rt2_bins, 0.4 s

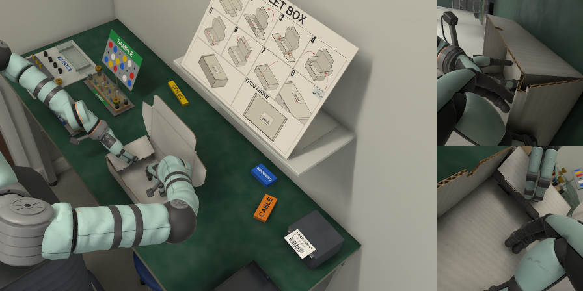R 457 -28 15, 1 1 -100, 12 99 1, 59, tips 12 1 105, 18 72 106, 4 72 105. L 439 95 51, 57 -6 -82, -2 100 -9, 44, tips 14 -10 104, 17 -68 105, 3 -64 104. Base. Camera 11 -763 1216, 45 47 -76, 77 -63 6

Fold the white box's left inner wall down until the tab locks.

0 128 128 128 128 128 128 103 128 135 128 128 128 128 127 129 128 134 133 120 149 106 122 159 128 126 128 128 130 128 128 130 129 128 128 128
